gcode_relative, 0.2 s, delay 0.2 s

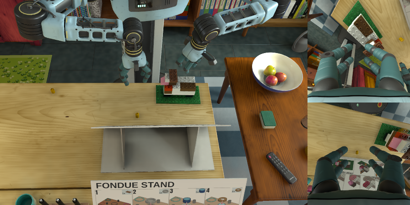R 349 -121 158, 6 1 -100, 1 100 1, 49, tips 19 -32 131, 19 32 131, -19 33 131, -19 -36 131. L 343 87 180, -18 -10 -98, 55 -83 -2, 26, tips 19 21 131, 19 -21 131, -19 -21 131, -19 21 131. Base. Camera 1024 -238 1001, -54 16 -83, 23 97 4

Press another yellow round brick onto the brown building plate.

T1 G91 G1 X-5.3 Y-50.2 Z-15.2 A0.1 B-1.4 C4.6 S27.6
T1 M100 (thumb) 0.0 0.3 0.0
T1 M100 (index) 0.0 -0.5 0.1
T1 M100 (middle) 0.0 -0.6 0.1
T1 M100 (ring) 0.0 0.6 0.1
T2 G91 G1 X16.1 Y-54.1 Z-10.8 A0.0 B0.0 C0.0 S26.1
